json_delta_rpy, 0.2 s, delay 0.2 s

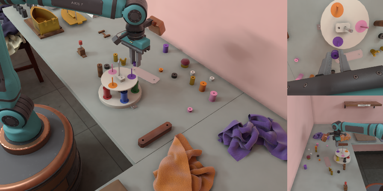R 528 -359 166, 0 -1 -100, -23 97 -1, 19. Base. Camera 28 -1089 817, 44 58 -69, 82 -58 3

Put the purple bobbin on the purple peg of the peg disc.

{"arm": {"position": {"x": -0.4, "y": 0.2, "z": -1.6}, "grip": 0.00}}
